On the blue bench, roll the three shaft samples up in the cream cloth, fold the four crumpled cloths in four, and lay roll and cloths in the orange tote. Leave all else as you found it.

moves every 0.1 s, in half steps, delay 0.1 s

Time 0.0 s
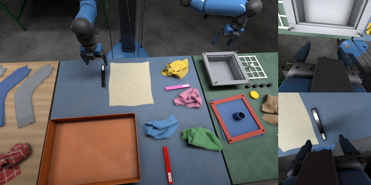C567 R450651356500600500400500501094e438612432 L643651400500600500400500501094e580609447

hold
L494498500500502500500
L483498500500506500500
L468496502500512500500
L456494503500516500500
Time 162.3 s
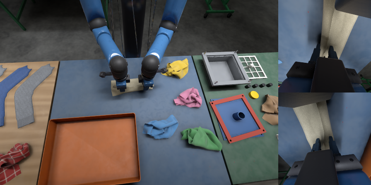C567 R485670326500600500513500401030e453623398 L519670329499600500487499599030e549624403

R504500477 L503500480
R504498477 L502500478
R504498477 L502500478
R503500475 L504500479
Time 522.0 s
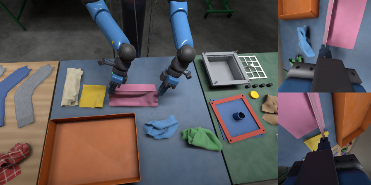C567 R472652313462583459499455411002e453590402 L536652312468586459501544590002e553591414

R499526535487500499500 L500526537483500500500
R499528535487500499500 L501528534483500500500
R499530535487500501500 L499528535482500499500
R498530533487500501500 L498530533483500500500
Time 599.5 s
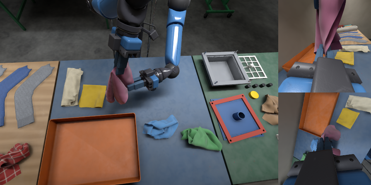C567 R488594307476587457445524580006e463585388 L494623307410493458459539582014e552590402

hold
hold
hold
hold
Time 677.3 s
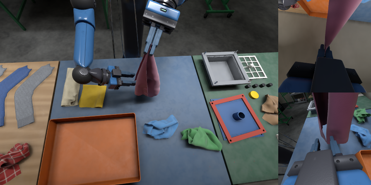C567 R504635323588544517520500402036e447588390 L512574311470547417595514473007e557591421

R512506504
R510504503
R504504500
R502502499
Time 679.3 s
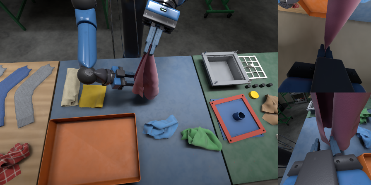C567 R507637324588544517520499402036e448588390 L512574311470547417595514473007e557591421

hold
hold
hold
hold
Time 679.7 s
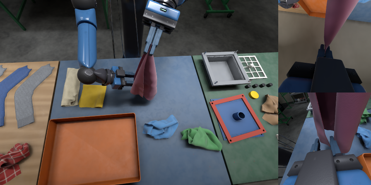C567 R507637324588544517520499402036e448588390 L512574311470547417595514473007e557591421

hold
hold
hold
hold
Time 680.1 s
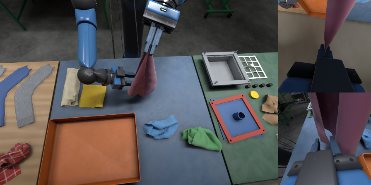C567 R507637324588544517520499402036e448588390 L512574311470547417595514473007e557591421

hold
hold
hold
hold
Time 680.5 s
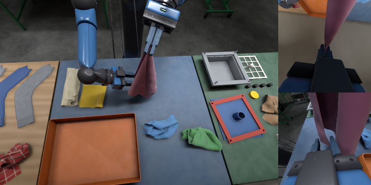C567 R507637324588544517520499402036e448588390 L512574311470547417595514473007e557591421

hold
hold
hold
hold
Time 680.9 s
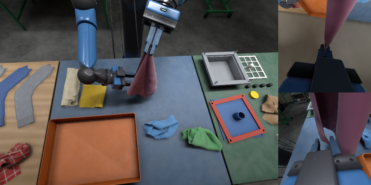C567 R507637324588544517520499402036e448588390 L512574311470547417595514473007e557591421

hold
hold
hold
hold
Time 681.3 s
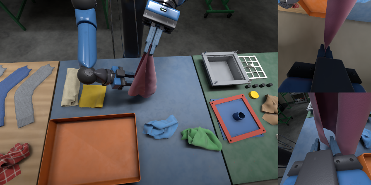C567 R507637324588544517520499402036e448588390 L512574311470547417595514473007e557591421

hold
hold
hold
hold
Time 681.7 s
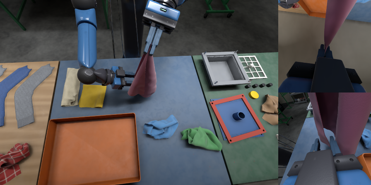C567 R507637324588544517520499402036e448588390 L512574311470547417595514473007e557591421

hold
hold
R499498503500500500492
R500500504500500500484
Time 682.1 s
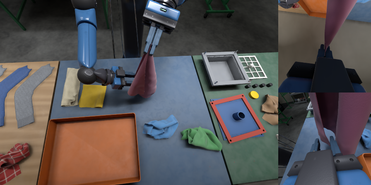C567 R507637324588544517520499402036e448588390 L512574311470547417595514473007e557591421

R500500506
R501500508500500500480
R500500506
R500500506
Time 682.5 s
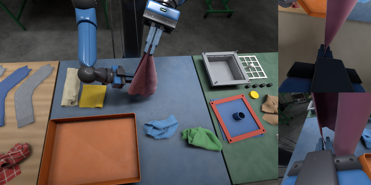C567 R507637325588544517520499402012e448588391 L512574311470547417595514473007e557591421

R501500504
hold
hold
R500500500500500500494
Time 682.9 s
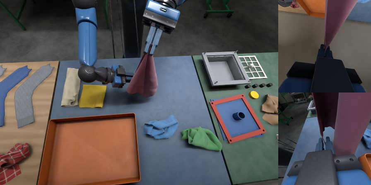C567 R507637326588544517520499402012e448588392 L512574312470547417595514473007e557591421

R498500501500500500494
R498500501500500500494
hold
hold
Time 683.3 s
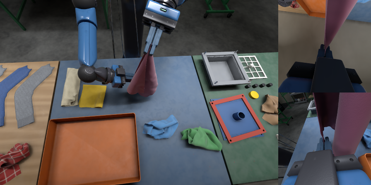C567 R507637326588544517520500402006e448588392 L512574311470547417595514473007e557591421

hold
hold
hold
hold
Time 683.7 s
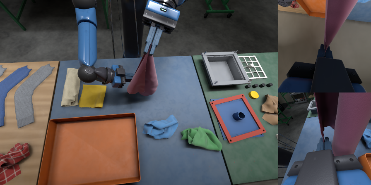C567 R507637326588544517520500402006e448588392 L512574311470547417595514473007e557591421

hold
hold
hold
hold
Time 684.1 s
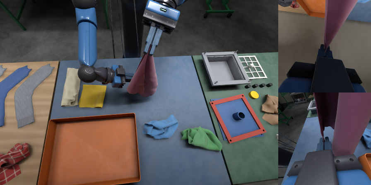C567 R507637326588544517520500402006e448588392 L512574311470547417595514473007e557591421

hold
hold
hold
hold
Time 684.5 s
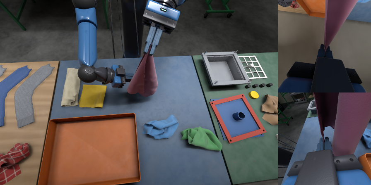C567 R507637326588544517520500402006e448588392 L512574311470547417595514473007e557591421

hold
hold
hold
hold
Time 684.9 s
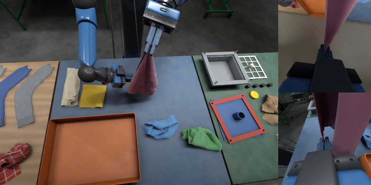C567 R507637326588544517520500402006e448588392 L512574311470547417595514473007e557591421

hold
hold
hold
hold
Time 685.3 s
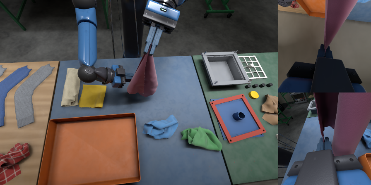C567 R507637326588544517520500402006e448588392 L512574311470547417595514473007e557591421

hold
hold
hold
hold
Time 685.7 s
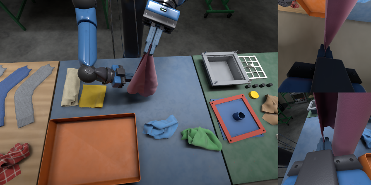C567 R507637326588544517520500402006e448588392 L512574311470547417595514473007e557591421

hold
hold
hold
hold
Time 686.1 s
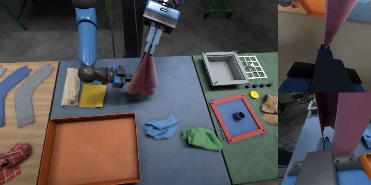C567 R507637326588544517520500402006e448588392 L512574311470547417595514473007e557591421

hold
hold
hold
hold
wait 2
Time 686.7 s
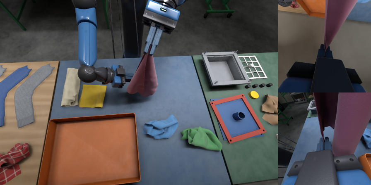C567 R507637326588544517520500402006e448588392 L512574311470547417595514473007e557591421

hold
hold
hold
hold
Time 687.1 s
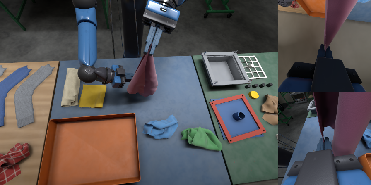C567 R507637326588544517520500402006e448588392 L512574311470547417595514473007e557591421

hold
hold
hold
hold
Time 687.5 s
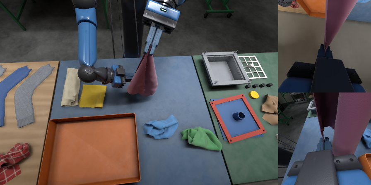C567 R507637326588544517520500402006e448588392 L512574311470547417595514473007e557591421

hold
hold
hold
hold
hold
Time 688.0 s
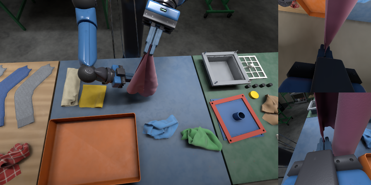C567 R507637326588544517520500402006e448588392 L512574311470547417595514473007e557591421

hold
hold
hold
hold
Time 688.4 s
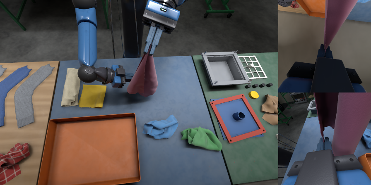C567 R507637326588544517520500402006e448588392 L512574311470547417595514473007e557591421

hold
hold
hold
hold
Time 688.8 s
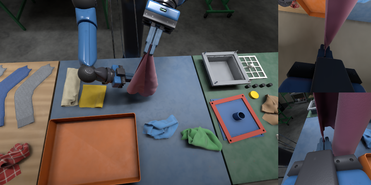C567 R507637326588544517520500402006e448588392 L512574311470547417595514473007e557591421

hold
hold
hold
hold
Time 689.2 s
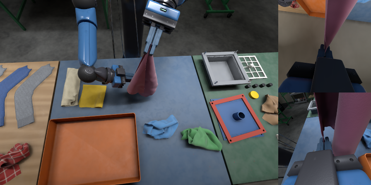C567 R507637326588544517520500402006e448588392 L512574311470547417595514473007e557591421

hold
hold
hold
hold
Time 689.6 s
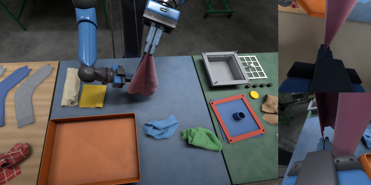C567 R507637326588544517520500402006e448588392 L512574311470547417595514473007e557591421

hold
hold
hold
hold
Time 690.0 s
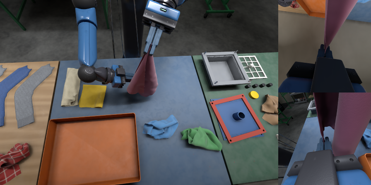C567 R507637326588544517520500402006e448588392 L512574311470547417595514473007e557591421

hold
hold
hold
hold
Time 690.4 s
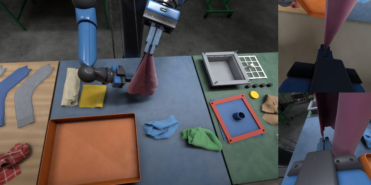C567 R507637326588544517520500402006e448588392 L512574311470547417595514473007e557591421

hold
hold
hold
hold
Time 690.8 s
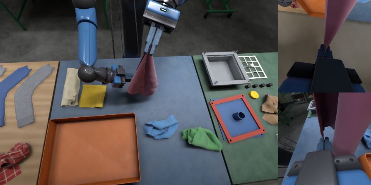C567 R507637326588544517520500402006e448588392 L512574311470547417595514473007e557591421

hold
hold
hold
hold
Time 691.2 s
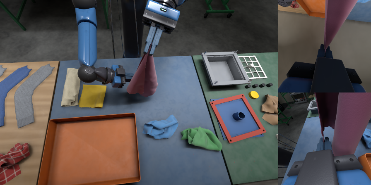C567 R507637326588544517520500402006e448588392 L512574311470547417595514473007e557591421

hold
hold
hold
hold
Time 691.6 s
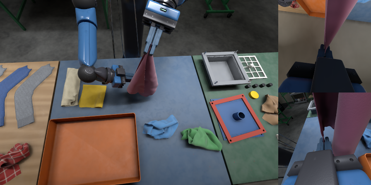C567 R507637326588544517520500402006e448588392 L512574311470547417595514473007e557591421

hold
hold
hold
R498496501499502503500 L503500501501498502500
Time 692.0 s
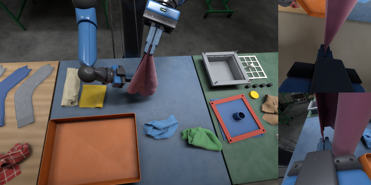C567 R507637326588544517520500402006e448588392 L512574311470547417595514473007e557591421

R494494502498502505500 L505500502503496503500
R490492502494504507500 L510498503506492504500
R487490501493504509500 L512496502507488506500
R483488500492504512500 L513496501509486505500
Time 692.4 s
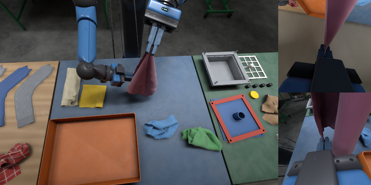C567 R506636326587548514517497402006e447589394 L513574312473549417596517478007e557591421

R480484499490506513500 L516498502511484506500
R480484499490508513500 L516498502512484508500
R480482497490506513500 L516496502512482508500
R480480497488506513500 L515496500512482508500
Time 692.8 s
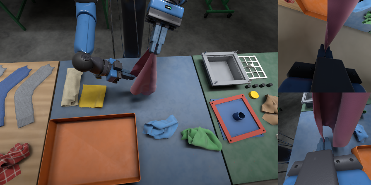C567 R501633326582557506513492401006e447590400 L516574312480554418597523491007e556591418

R482480499488506513500 L515498500512482508500
R482480499491506514500 L515498500511482506500
R481480497491506514500 L516498502511482506500
R483478496488506513500 L515498500512482508500
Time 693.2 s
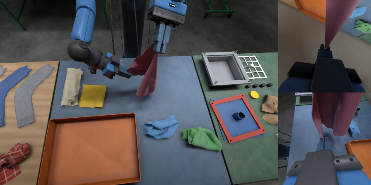C567 R497628325575566498510485402006e446591406 L520573312487560421595529507007e553591413

R484478498488506513500 L515500500512482508500
R484478498490508513500 L513500501512484508500
R483478496490508513500 L514500503512484508500
R483478496489506515500 L514500503511482506500
